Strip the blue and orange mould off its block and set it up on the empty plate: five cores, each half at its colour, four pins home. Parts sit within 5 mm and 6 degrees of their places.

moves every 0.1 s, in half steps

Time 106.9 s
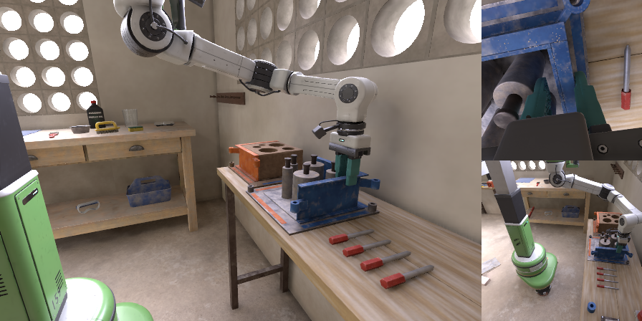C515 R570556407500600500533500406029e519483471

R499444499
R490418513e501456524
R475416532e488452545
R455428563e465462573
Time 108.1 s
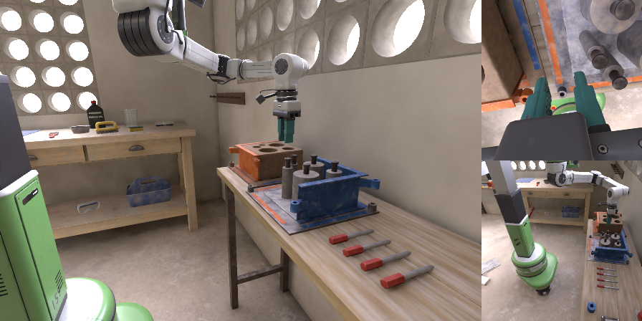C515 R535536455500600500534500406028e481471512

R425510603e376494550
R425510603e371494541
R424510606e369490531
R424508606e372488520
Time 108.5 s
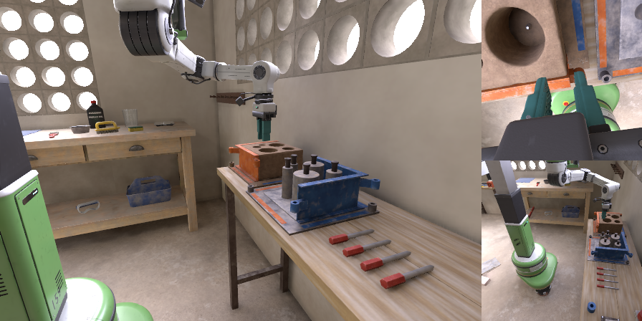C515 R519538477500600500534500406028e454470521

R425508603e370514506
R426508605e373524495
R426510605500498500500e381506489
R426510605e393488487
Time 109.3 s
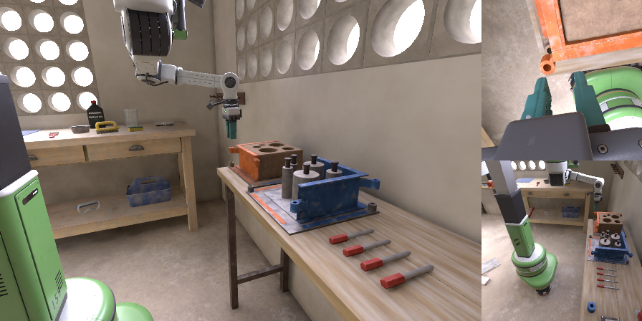C515 R489544519500600500535500406028e409470516

R477526534
R491518511
hold
hold
hold
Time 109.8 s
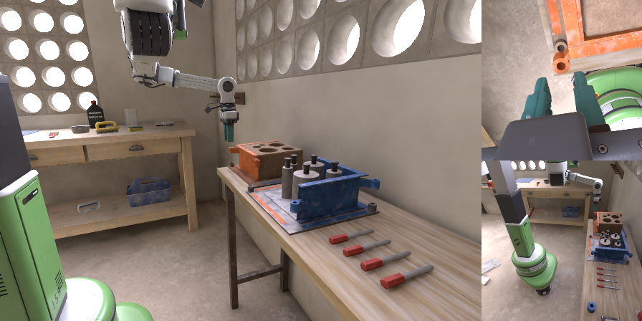C515 R487548522500600500535500406028e407472515

R500518500
R501538501
R501546499
R501544499
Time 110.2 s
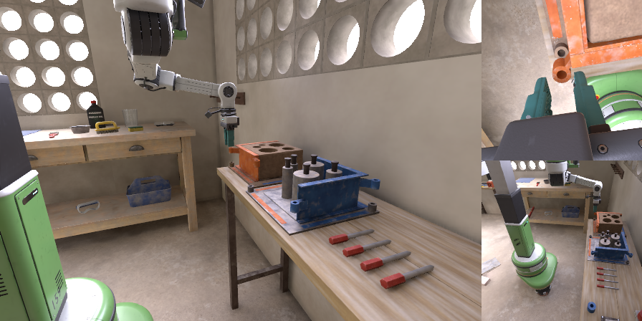C515 R488554522500600500535500406028e408476515

R500542500
R500536503e506516497
R496520513e503502500
R494506525
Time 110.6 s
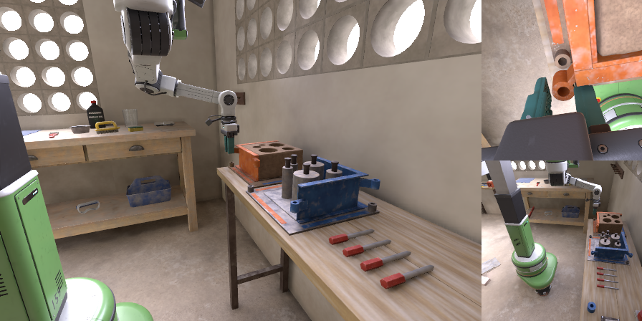C515 R487561523500600500534500406029e408479514

R494500534
R494498537
R494498534
R494494531
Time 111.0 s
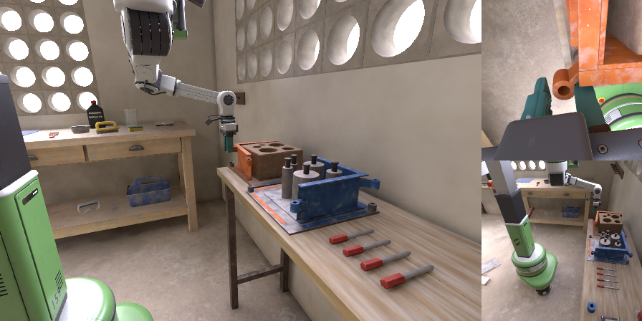C515 R486561530500600500534500406029e408479514

R497468517
R501440501
R514428497500504500500
R530434496500508500500e521460516
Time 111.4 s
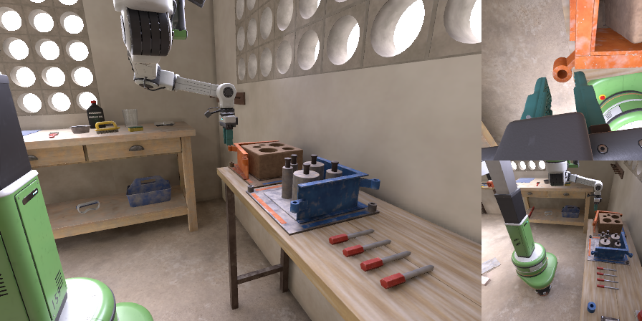C515 R487551532500600500534500406028e408474515

R551454495500514500500e545472521
R568474496500516500500e562488521
R576488496500516500500e572496520
R574492496500514500500
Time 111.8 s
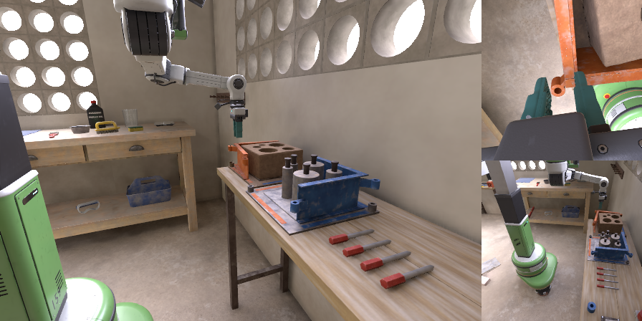C515 R500545531500600500524500403028e419470519

R557496498500510500500
R537498498
R517498497
hold
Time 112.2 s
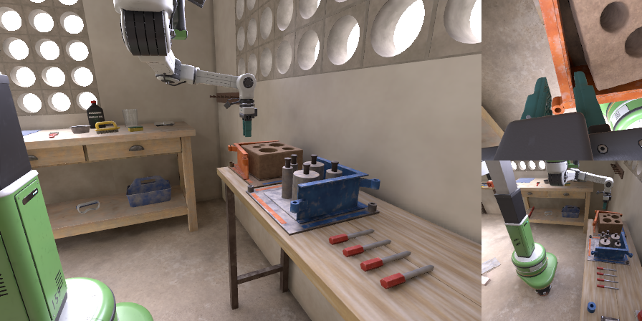C515 R508544530500600500519500402028e428470521

R500500500
hold
hold
R501520499
R503544500
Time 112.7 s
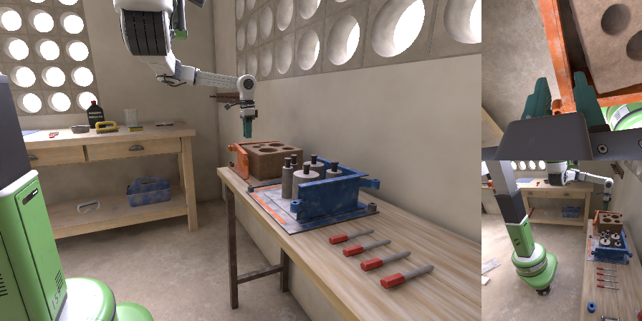C515 R509547530500600500519500402028e428471521

R501560499
R500564500e509530495
R500568500
R500566500
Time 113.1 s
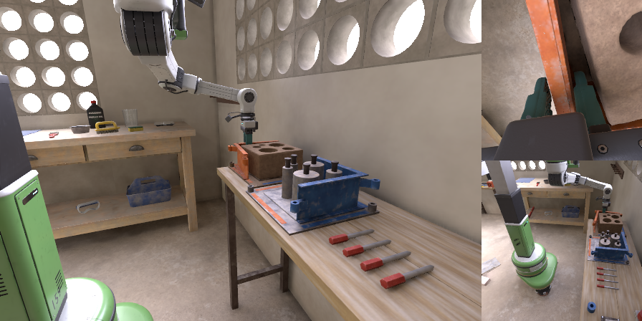C515 R509561530500600500519500402028e430478520

R499560499
R500550500
R500538500
R501528499
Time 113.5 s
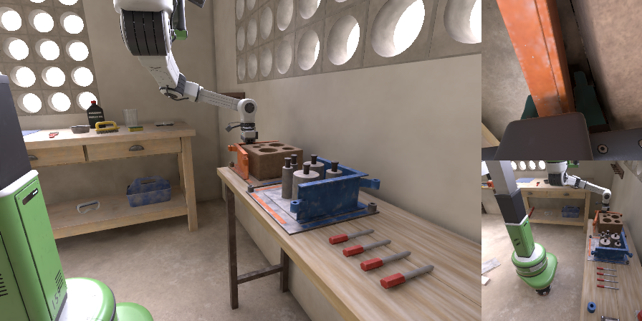C515 R509570530500600500519500402028e432485518

R500514500
hold
hold
R500498500500500500472
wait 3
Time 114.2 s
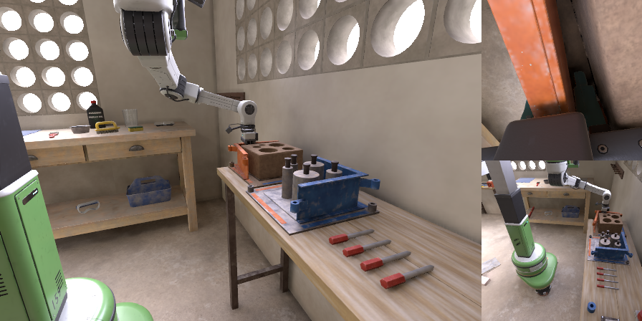C515 R509572530500600500519500402028e432486517

hold
hold
hold
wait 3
R497500503499498499500
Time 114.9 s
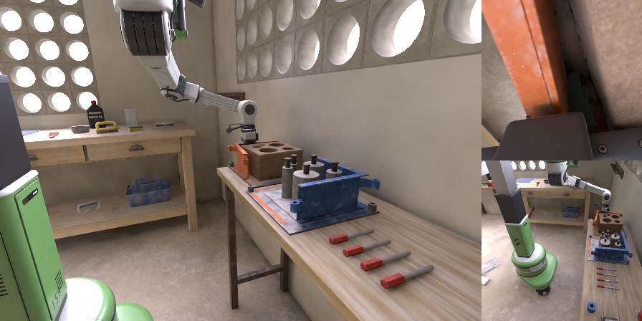C515 R509572530500600500519500402016e432486517

R497500503494494497500
R494498503489490497500
R494498503486488497500e487506496
R494496500485488495500
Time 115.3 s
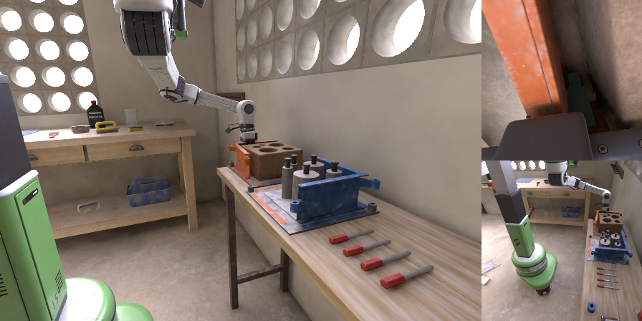C515 R509572530502600494524494403016e431488517

R494494500485488495500
R494484500
R499470501496496499500
R501454501
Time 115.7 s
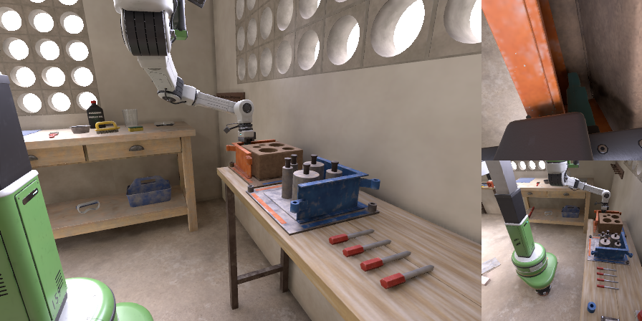C515 R508571530504599488529488405015e429488516

R501444499
R500438500
R501452499e497482506
R503470497e497490503
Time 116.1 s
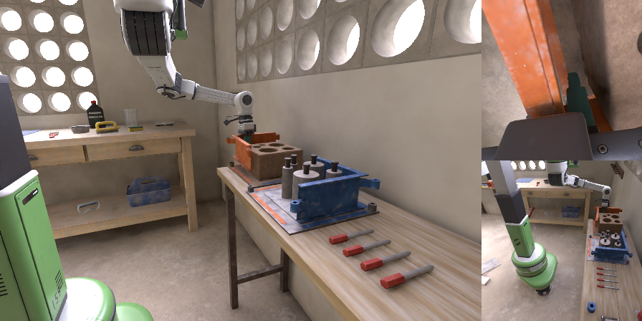C515 R508562531503599490529490405015e428484518

Re499496501
hold
R499486499492500497500
hold
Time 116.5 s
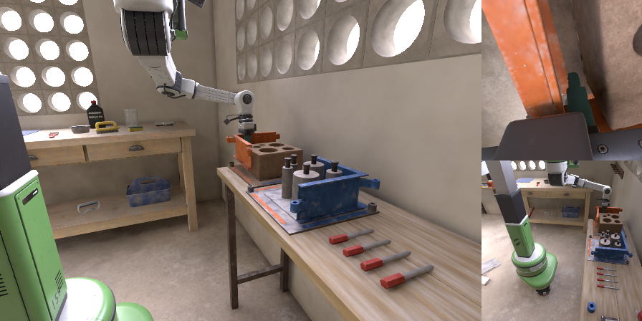C515 R508561530503599490529489405015e428483518

R499488499492498497500
R500488497492500497500
R500488497492500497500
hold
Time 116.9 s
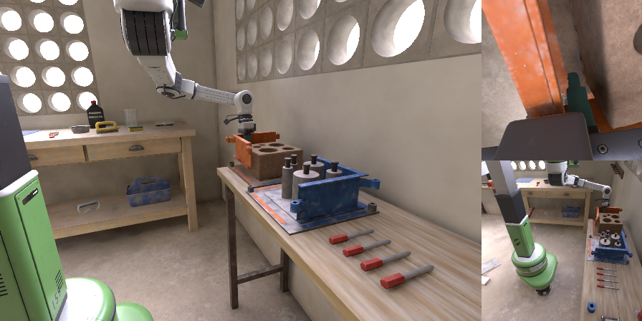C515 R508561530504599488529487405015e428484518

R500482497
R499470499493500498500
R499450499
R500430500e491466508
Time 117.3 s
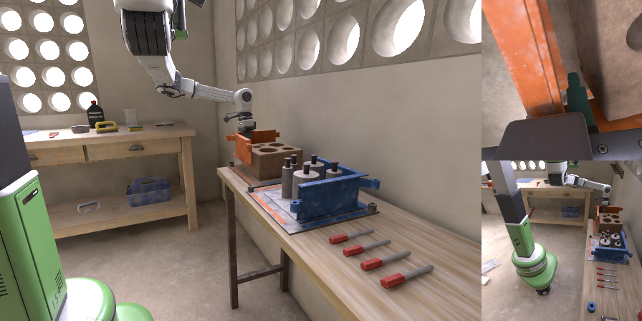C515 R508558530504599487529487405015e427482518

R501418499e493460510
R500416497e493458510
R503426486
R508436465
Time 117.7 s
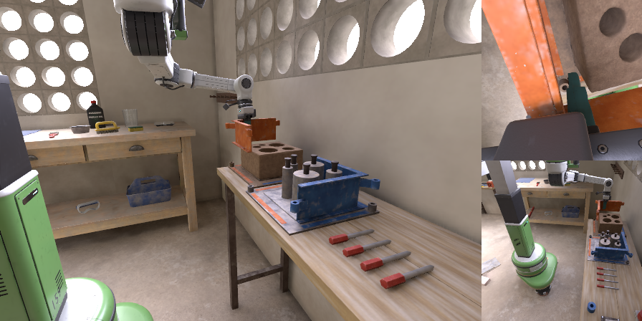C515 R508545530504599487530487405015e426474520

R515454435
R522470407e510496502
R528480390e521502502
R528484385493500498500e530506502
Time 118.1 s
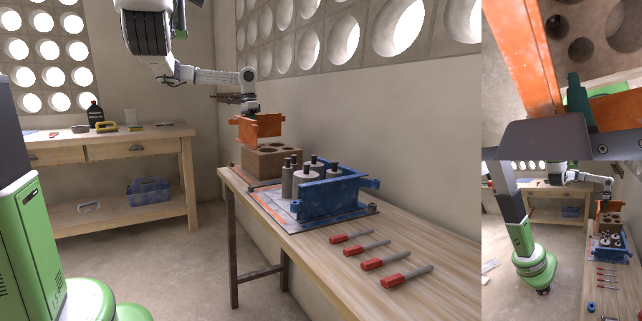C515 R513538512504599488530488406015e428472521

R528488385e538508502
R528488385
R528488385492502497500
R528488385
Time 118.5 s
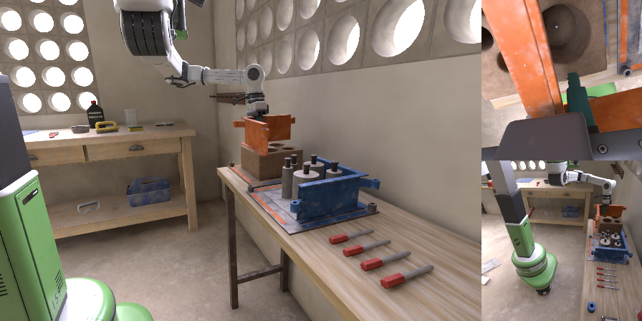C515 R518538489504599489532488406015e438474521

R528490382e575516492
R528490382e584512489
R528490385492500497500e587514483
R528492387492500497500e588520476
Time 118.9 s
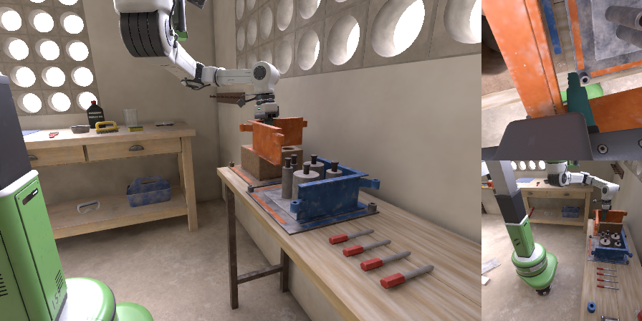C515 R525539464504599489532488406015e455476519

R523500400e578524472
R518514421e559530471
R511532451e530534477
R505546479e505538482
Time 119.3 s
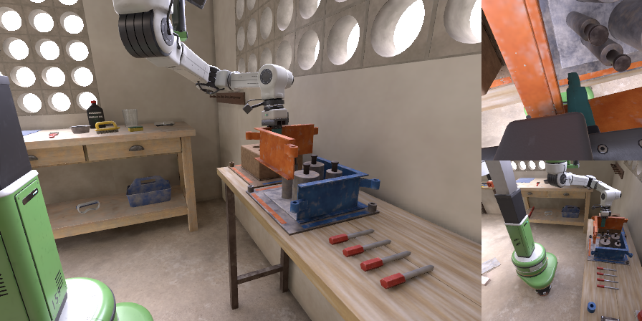C515 R529544447504599488532488406015e470482514

R499556496e486540486
R499558501e482538487
R499548501e485532487
R499530501e487524490
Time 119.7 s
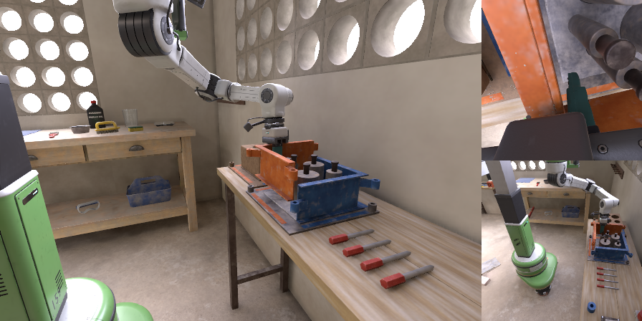C515 R529558447504599488532488406015e469489512

R499510501e489514494
R499496499e492506497
Re496504499
hold
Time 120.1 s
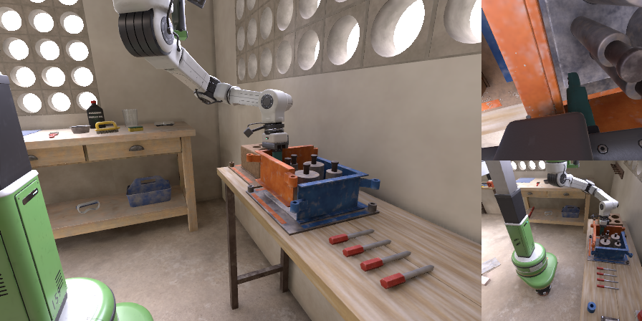C515 R529561447504599488532487406015e468491512

hold
R501504496
R506520494
R504522496
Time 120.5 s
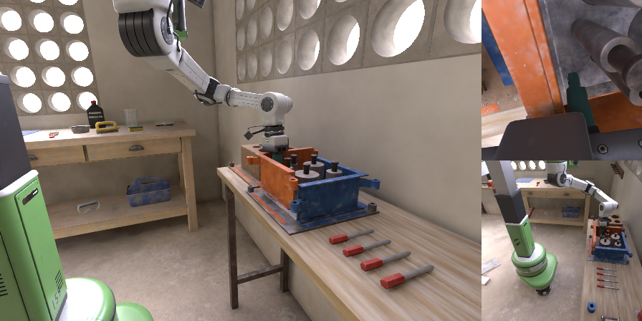C515 R529563447504599487532487406015e468493511

R500512497
R496506496
R493508498
R494508497493498498500
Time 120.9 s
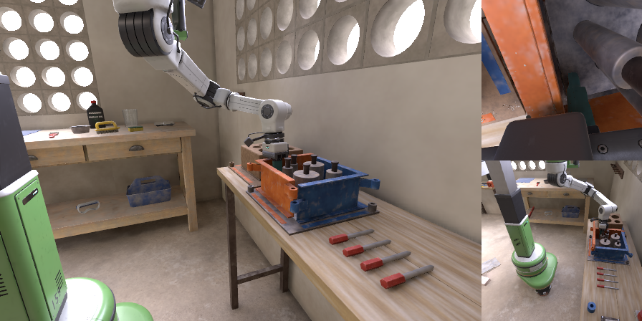C515 R529570446504599488532487406015e467495510

R497506497
R501498496
R503492494
hold
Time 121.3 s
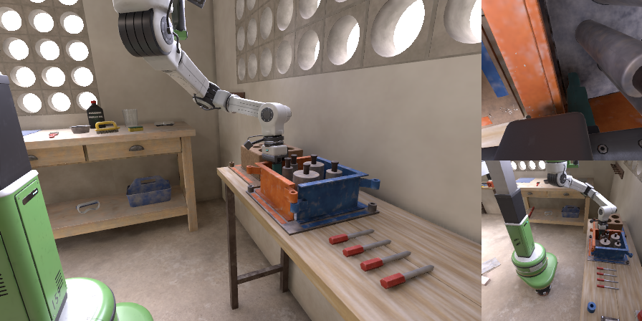C515 R529572446504599488533487406015e467497509

hold
hold
R501504496500500500512
hold
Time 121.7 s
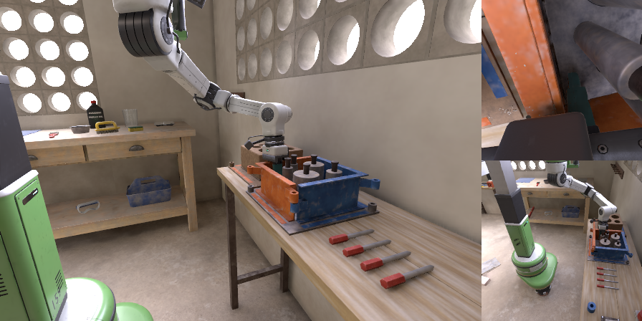C515 R529572446504599488533487406015e468497509

hold
hold
hold
hold
hold
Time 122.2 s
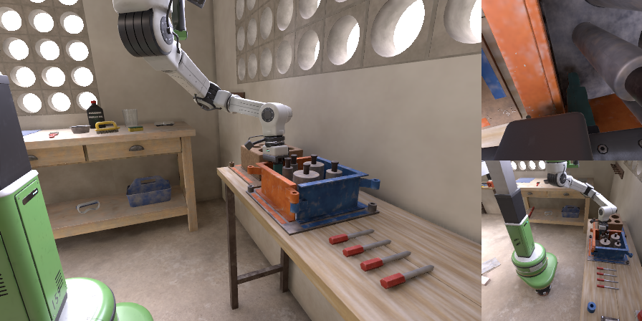C515 R529572445504599488533487406015e468497509

hold
R499502501
hold
R499500501
hold
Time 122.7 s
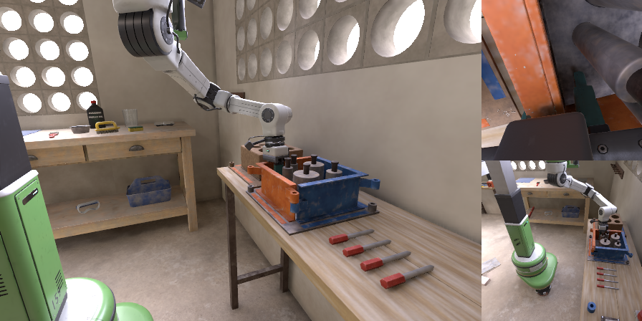C515 R529572445504599488533487406027e468497508

hold
hold
R497498503500500500503
R496492504
R496472507507500502500
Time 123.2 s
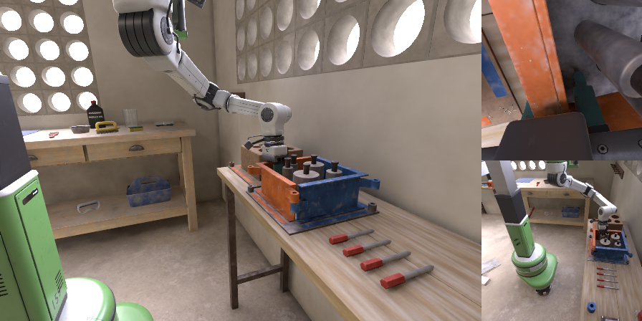C515 R529571446504599488533487406027e467497509

R497450508513500504500
R497432511517500506500e538448508
R497424511517500506500e538442508
R496424507511500503500e527450508
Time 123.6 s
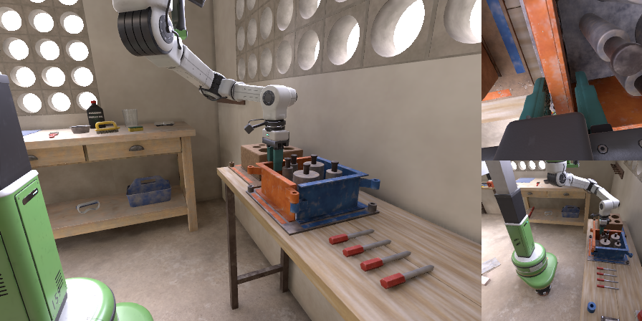C515 R528557448501600499533499406030e474487511

R499430499e515462507
R505430482501510499500
R511430462503526494500
R518446441507548487500
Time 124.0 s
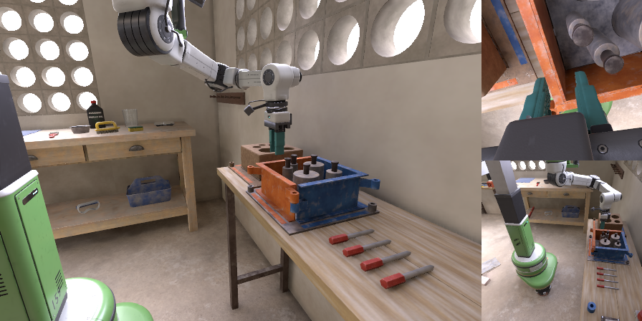C515 R529542443504600502521501402030e479479511

R523464425512568483500e577464468
R526480423516580482500e584460458
R524490427520584481500e583460451
R523498428524586482500e582464444
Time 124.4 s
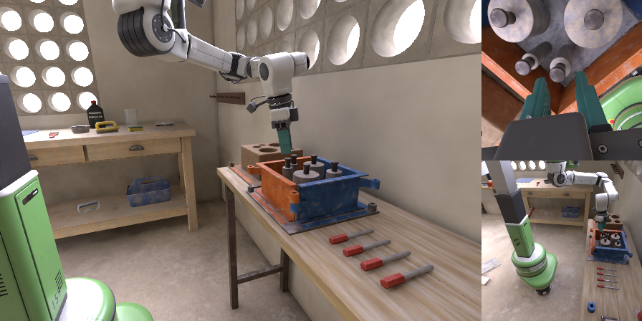C515 R534538429518598507472512405030e496471503

R523500428527584485500e583460434
R524502430531582486500e583456425
R523504431536582485500e579462415
R521504430538580485500e577460404
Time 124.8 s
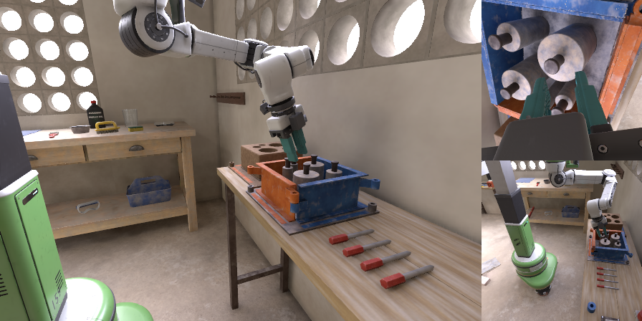C515 R539539412537592514422538451030e514463487

R521504430541578488500e571458392
R521506430545576490500
R523510431550574491500
R520514431552572494500
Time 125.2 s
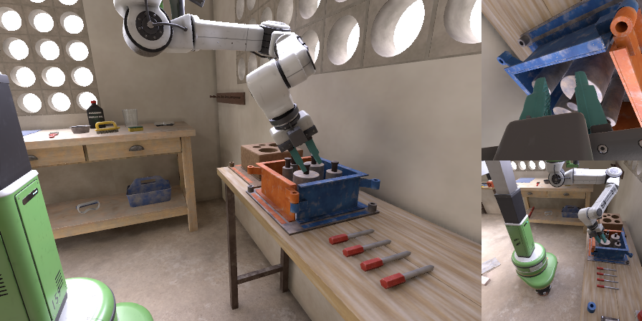C515 R544541398552583519415550514030e527455462

R521516433555570494500
R521518433558568494500e525484365
R520522434559564495500e515490360
R520532437564562497500e504500360
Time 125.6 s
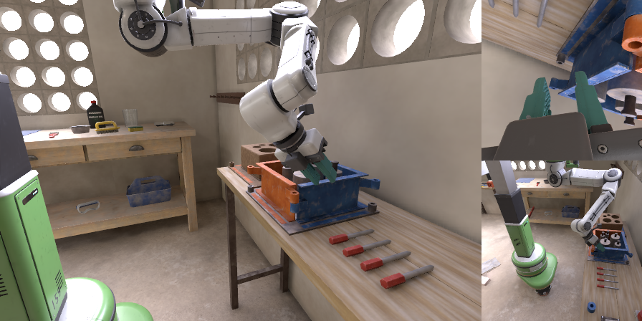C515 R549546384566572524438534570030e533452434

R518542441564558497500
R515558447557548498500
R512566455545536498500e486558419
R506560472527522499500e489564463
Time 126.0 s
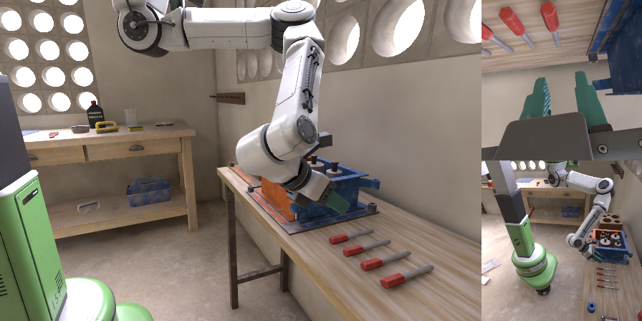C515 R552558373575561527465502594030e531460410

R500544489511510500500e493552490
R499522499e497526500
Re499508499
hold
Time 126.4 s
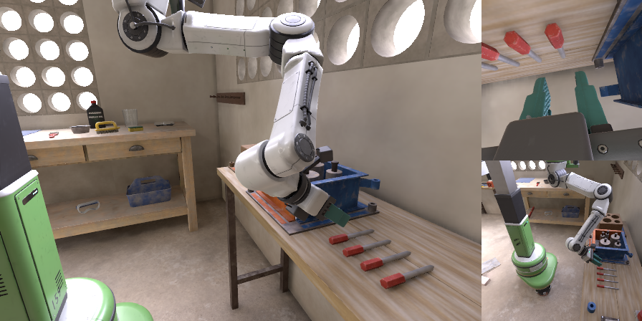C515 R552563372576560526467500594030e530466409

hold
hold
R501512501
R501526501
R500542500500498500500
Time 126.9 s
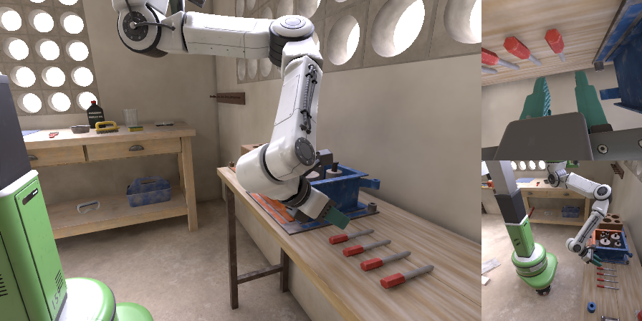C515 R552564373575560526467500594030e530468409

R499548499e492548500
R500542500e493546510
R500530500e494536511
R500522500
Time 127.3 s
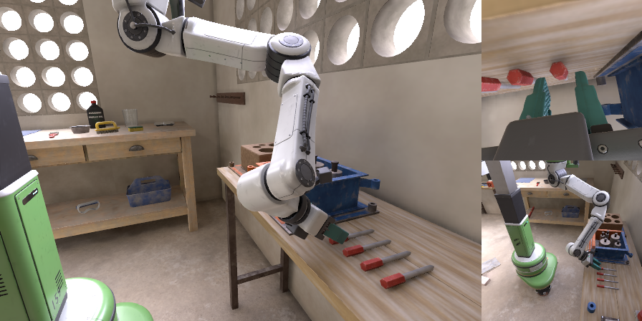C515 R552574373575560527466500594030e528477409

R500518500
hold
R499502499
hold
hold
